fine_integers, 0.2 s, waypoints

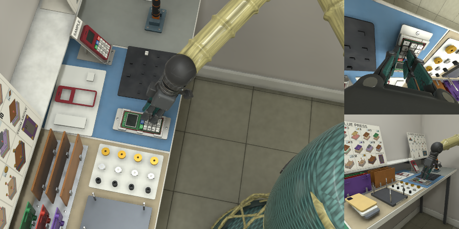R 609 95 843, 13 34 -93, -58 79 21, 20. Base. Camera 158 548 2245, 26 -32 -91, -70 -71 5
60920,9504,84316,-8584,27481,4282,2024,0,0,0

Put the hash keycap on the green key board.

61521,9043,85098,-8609,27485,4109,2023,0,0,4
